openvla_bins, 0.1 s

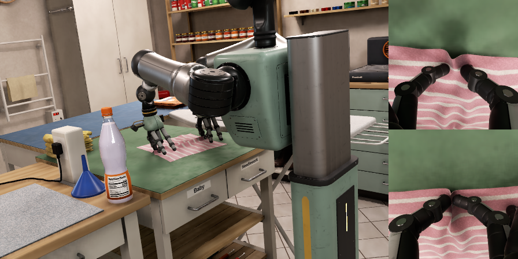R 46 29 1843, 3 98 19, 56 14 -82, 0, tips 0 -11 143, 23 89 140, 0 6 143, -23 80 144. L -152 78 1719, 17 94 28, -55 -14 82, 13, tips 0 18 145, 23 -103 129, 0 -12 146, -23 -103 129. Base. Camera 1347, -10 -97 -24

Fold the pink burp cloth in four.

128 128 128 128 128 128 0 128 128 128 128 126 129 128 128 128 128 128 128 128 128 128 128 128 128 7 128 127 128 128 128 128 128 129 128 128 128 128 128 128 128
